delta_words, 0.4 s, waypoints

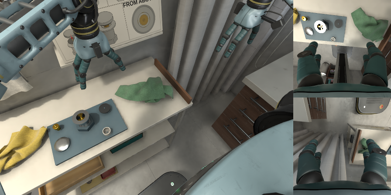R 318 344 473, 0 100 0, -82 0 -58, 112, tips 19 -66 131, 19 66 131, -19 66 131, -19 -66 131. L -140 346 336, 0 100 0, 82 0 58, 112, tips 19 66 131, 19 -66 131, -19 -66 131, -19 66 131. Base. Camera 630, 0 82 57, 100 0 0

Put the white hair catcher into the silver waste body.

R left 1 near 1 tipaway 0 L left 2 down 5 near 4 tipaway 1 ccw 2 close 12t500488500i500512500m500512500r500488500
